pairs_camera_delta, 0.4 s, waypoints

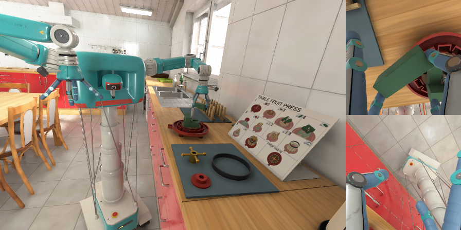R -371 -57 605, -7 95 32, -34 -32 88, 62, tips 0 -38 123, 95 0 110, 0 38 123, -95 0 110. L 180 -68 1047, -5 94 35, 67 29 -68, 82, tips 0 48 123, 81 0 120, 0 -47 123, -76 0 122. Base. Camera 416, 8 -94 -32

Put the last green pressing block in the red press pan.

R: position x=+0 y=+0 z=+0 grip=+1 thumb thumb_x=+0 thumb_y=+1 thumb_z=+0 index index_x=+1 index_y=+0 index_z=-1 middle middle_x=+0 middle_y=+0 middle_z=+0 ring ring_x=-3 ring_y=+0 ring_z=-2 | L: position x=-36 y=+45 z=-84 rotation rx=-2.5 ry=+30.9 rz=+10.7 grip=-15 thumb thumb_x=+0 thumb_y=-20 thumb_z=-3 index index_x=+4 index_y=+0 index_z=-3 middle middle_x=+0 middle_y=+28 middle_z=-6 ring ring_x=+0 ring_y=+0 ring_z=+0 | base forward=+0 left=+0 turn_left=+0.0
